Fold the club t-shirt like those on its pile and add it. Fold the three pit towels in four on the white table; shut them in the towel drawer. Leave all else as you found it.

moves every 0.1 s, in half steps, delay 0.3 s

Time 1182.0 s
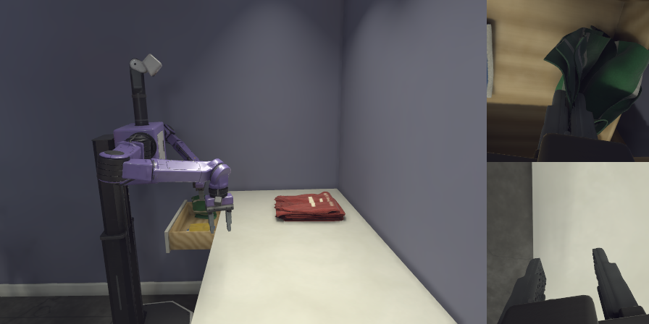C512 R476621519500600500597500524050e398552491 L430660728501598519502481598007e374557758

hold
hold
hold
hold
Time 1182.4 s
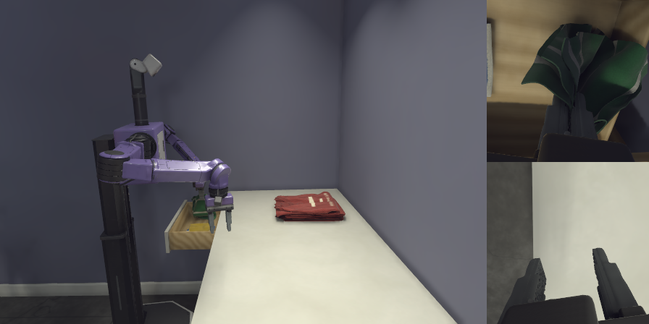C512 R476621519500600500597500524050e398552491 L430659727501598521502479598007e375557758

hold
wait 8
L500490500498500500500
L499480502496500501500
L499466504494500499500
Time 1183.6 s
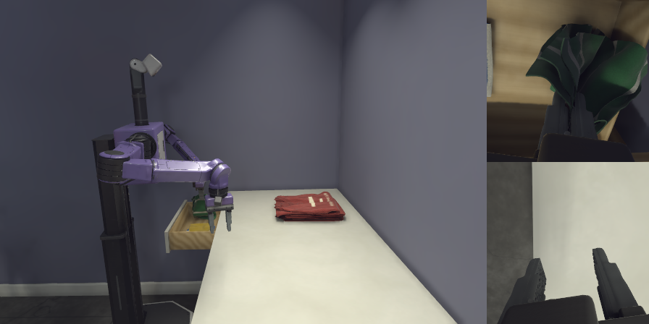C512 R476621519500600500597500524050e398552491 L430659727501598520502479598007e375557758

L499456506492500500500
L500448508492500500500
L500446510490500500500
L500446510492500500500e463472492
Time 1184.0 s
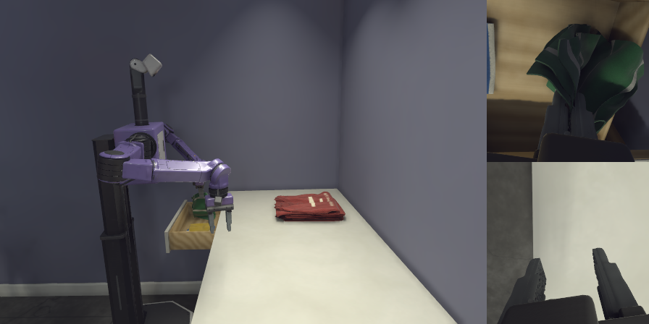C512 R476621519500600500597500524050e398552491 L429655728500598518502482598007e373555758

L501446512492500500500e465470492
L501446512494500499500
L499448513494500501500
L501446512494500501500
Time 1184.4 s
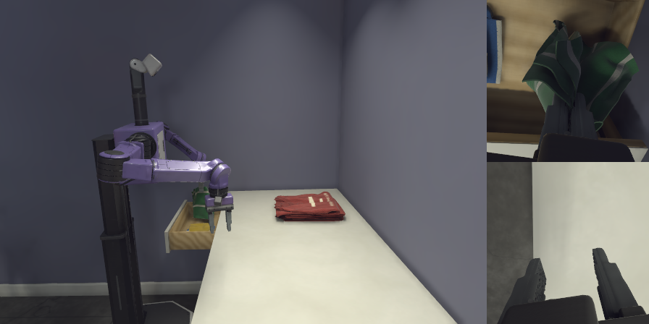C512 R476621519500600500597500524050e398552491 L430647729501599513502487599007e366551757

L501448512494502501500
L500458510494502501500
L500468508
hold
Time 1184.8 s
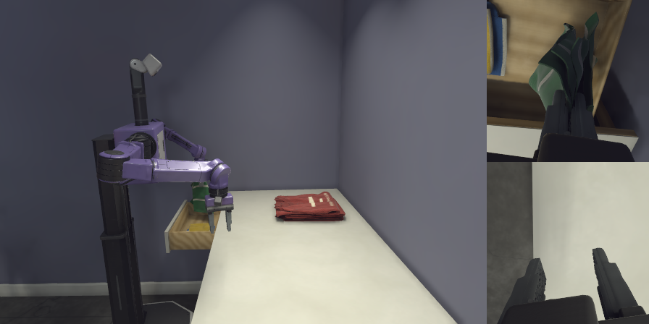C512 R476621519500600500597500524050e398551491 L430638731500600510501490600007e360547756

hold
hold
hold
hold
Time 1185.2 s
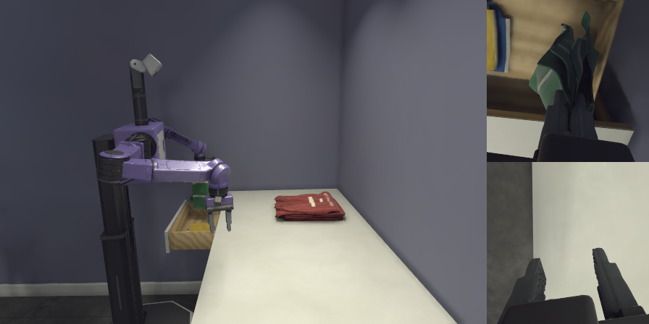C512 R476621519500600500597500524050e398551491 L430632733500600507502493600007e357545755

hold
hold
hold
hold
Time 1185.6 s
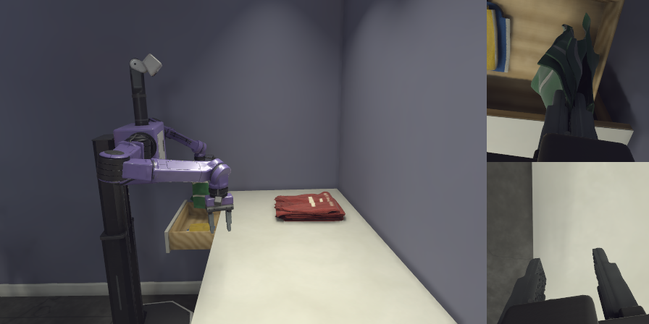C512 R476621519500600500597500524050e398551491 L430632733500600507502493600007e357545755

hold
hold
hold
hold
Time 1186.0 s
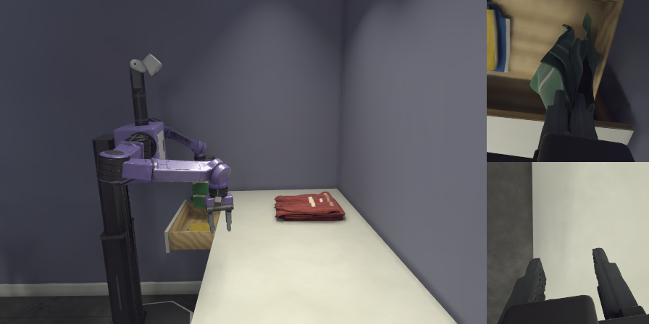C512 R476621519500600500597500524050e398551491 L430632733500600507502493600007e357545755

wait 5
L500498500500490498500
L502498500498480499500
L501496498498468499500
L503496495498460499500
L503496493498454499500
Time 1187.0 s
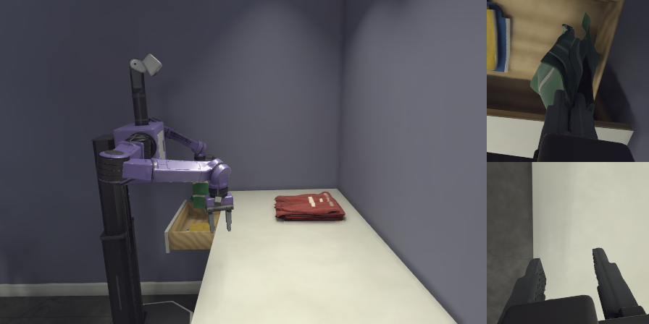C512 R476621519500600500597500524050e398551491 L430632733500600507501493600007e357545755

L503496493498452499500
L503498493498452499500
L503498493498452499500
L502498491496452499500
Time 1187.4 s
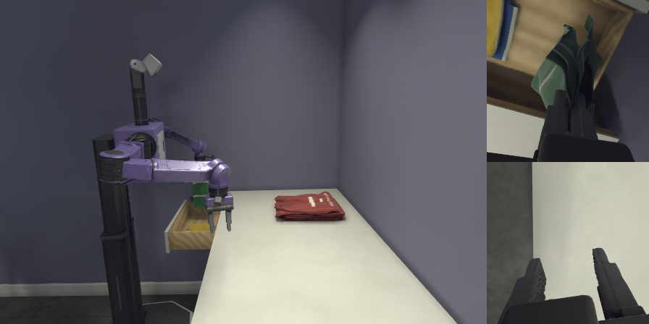C512 R476621519500600500597500524050e398551491 L430632732500600506480494598007e357545755

L502498491496450499500
L502498491498450499500
L502498491498450499500
L502498489498452499500
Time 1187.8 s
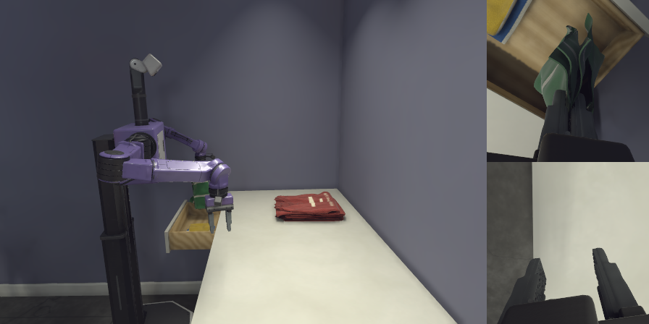C512 R476621519500600500597500524050e398551491 L430631731499600504454496589007e357545755

L502498489498452499500
L504498489498450499500
L504500489498450499500e502496501
L504500489498450499500e504496501
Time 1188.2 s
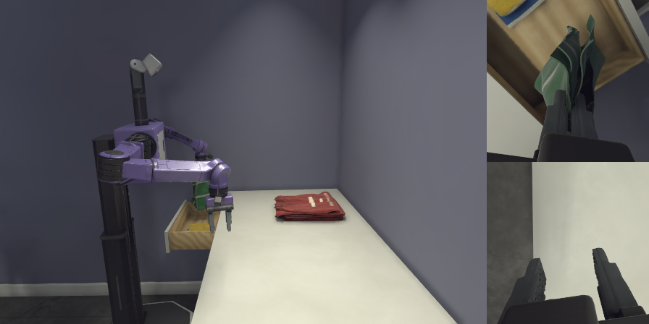C512 R476621519500600500597500524050e398551491 L431631729499600502430498572007e358546755

L502500489498452499500e508494500
L501500487500452500500e507498503
L503500487500452500500
L503502485500450500500
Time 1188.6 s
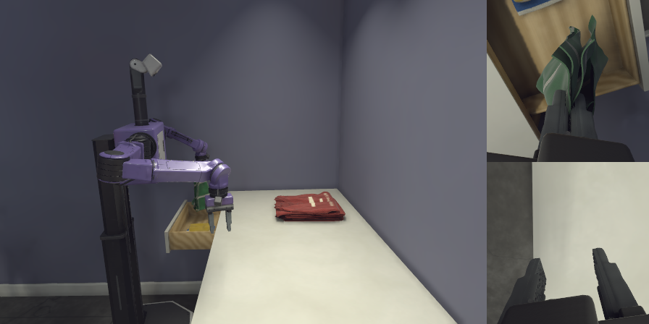C512 R476621519500600500597500524050e398552491 L431631728500600500413500549007e358545755

L502500483500450500500
L502500483500450500500
L502500483500452500500
L502500483500452500500
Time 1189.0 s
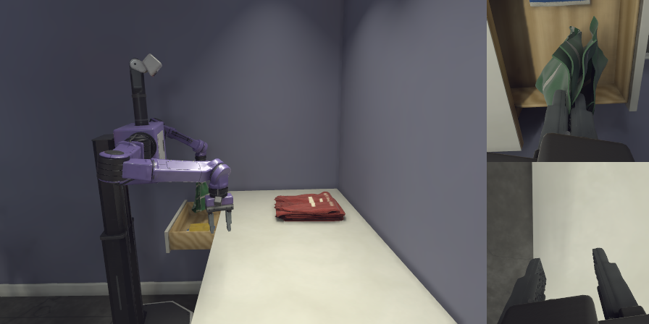C512 R476621519500600500597500524050e398551491 L432631725500600500403500523007e360545756

L502500481500450500500
L502500481500450500500
L502500481500450500500
L500502482500452500500
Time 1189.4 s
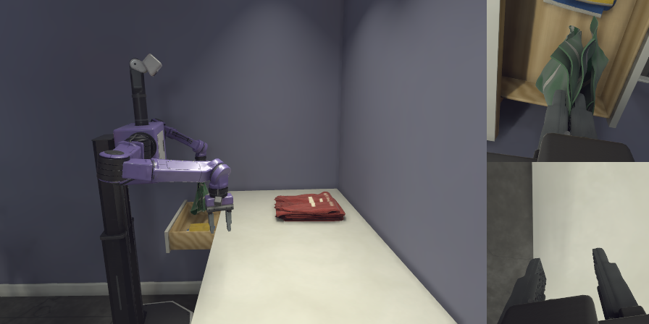C512 R476621519500600500597500524050e398551491 L432631723500600500400500495007e361546756

L500502482500452500500
L500502482500450500500
L500500482500450500500
L500502484500450500500
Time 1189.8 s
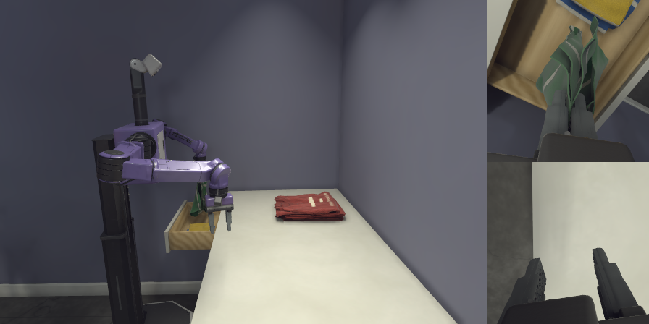C512 R476621519500600500597500524050e398551491 L432631720500600500406500466007e363547756

L500502484500450500500
L500502482500450500500
L500502482500452500500
L500504482500452500500
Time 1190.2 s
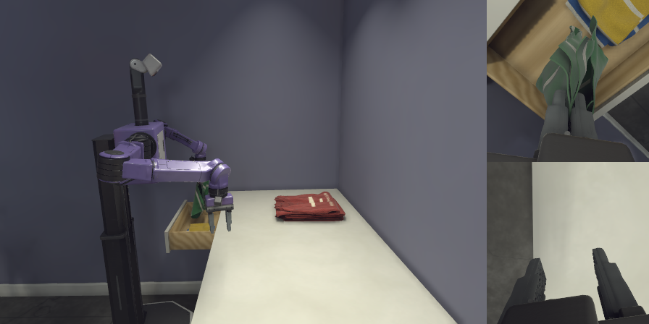C512 R476621519500600500597500524050e398551491 L432631717500600500417500444007e364548757

L498504482498452500500
L498504482498450500500
L500504482500450500500
L500504482500450500500
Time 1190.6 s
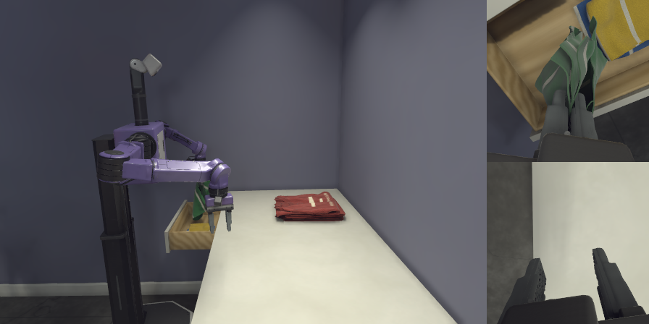C512 R476621519500600500597500524050e398551491 L432632714500600500439500421007e366549757

L500504482500450500500
L500504482500450500500
L500506482500452500500
L500504484500462500500
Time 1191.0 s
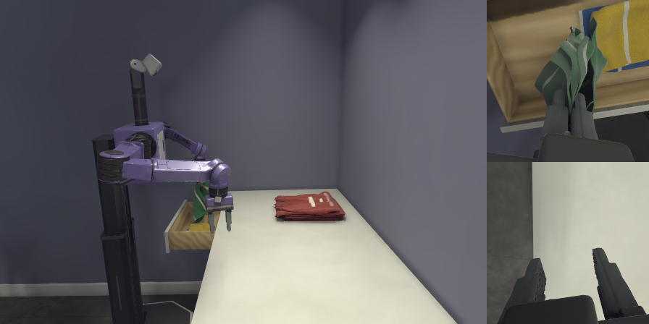C512 R476621519500600500597500524050e398551491 L432633710500600500464500407007e368550757

L499504488500472500500
L501500494500484500500
L499500496
hold
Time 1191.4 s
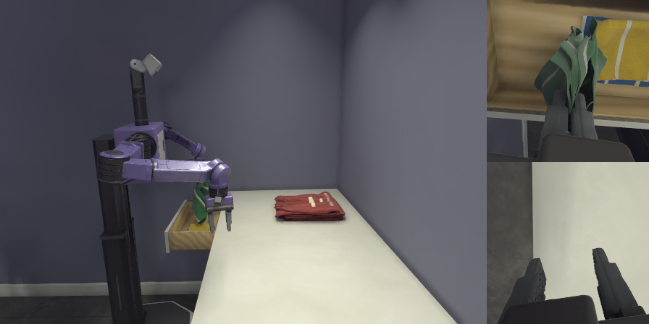C512 R476621519500600500597500524050e398551491 L432634707500600500491500400007e371552758

hold
L500500500
hold
hold
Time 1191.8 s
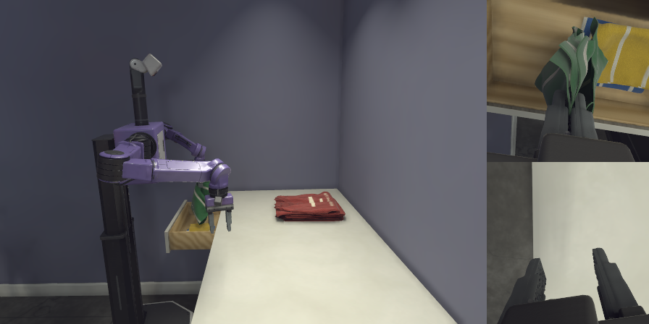C512 R476621519500600500597500524050e398551491 L432634707500600500498500400007e371552758

L505494505500504500500
L511486510500510502500
L518472516501520506500
L525460517500530508500
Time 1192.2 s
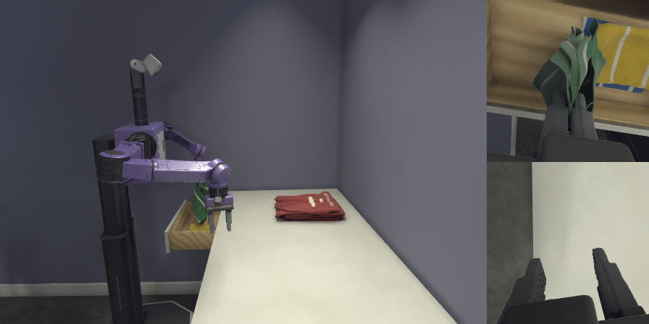C512 R476621519500600500597500524050e398551491 L432634707500600500498500400007e371552758

L528450516500536510500
L529444511502538508500
L528444506501538504500
L527444502500540500500
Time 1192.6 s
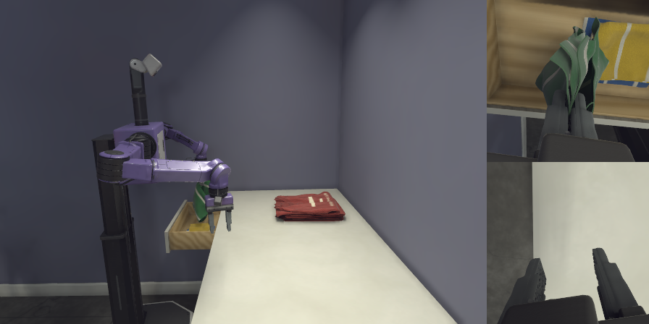C512 R476621519500600500597500524050e398551491 L434631708498600501490500400007e372552758

L524446498497540497500
L523444494497540495500
L522444491497540495500
L522442491497540495500
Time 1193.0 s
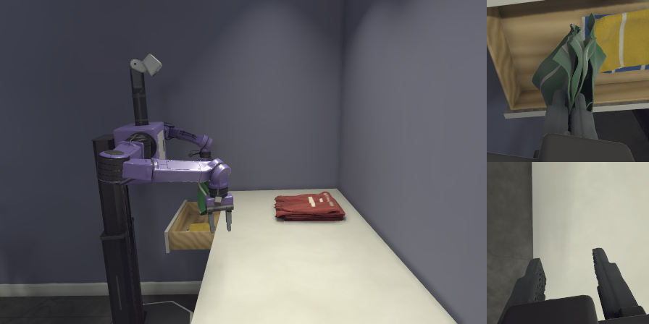C512 R476621519500600500597500524050e398551491 L439622710495600502469500405007e375552758

L524444488499540494500
L524446488499540496500
L523448482500540498500
L523450476500540498500
